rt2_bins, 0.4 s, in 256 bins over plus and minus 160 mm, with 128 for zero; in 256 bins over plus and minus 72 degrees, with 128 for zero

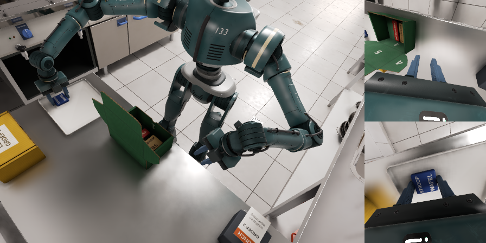R 525 -439 17, 0 1 -100, -99 15 0, 57. L 453 241 187, 12 -44 -89, 15 89 -42, 29. Base. Camera 803 318 806, -55 -27 -79, -58 80 13

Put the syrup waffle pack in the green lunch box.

0 128 129 146 128 128 128 130 128 128 128 128 128 128 189 128 128 128
